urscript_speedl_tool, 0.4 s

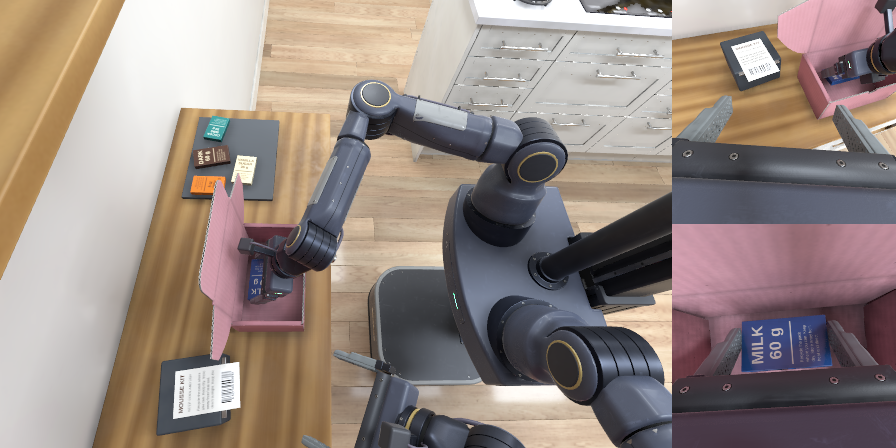R -121 711 207, -52 85 0, -1 0 100, 91. L 26 544 -21, -76 58 30, 37 0 93, 110. Base. Camera 1614, 6 90 43, 100 -7 0

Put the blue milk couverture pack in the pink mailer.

speedl(in_tool([-0.022, -0.001, 0.038, -0.01, -0.03, 0.00]), a=5) # right
rq_move(0) # right
speedl(in_tool([0.000, 0.001, -0.001, 0.00, 0.00, 0.00]), a=5) # left
rq_move(0) # left
set_base([0.000, 0.000, 0.000])
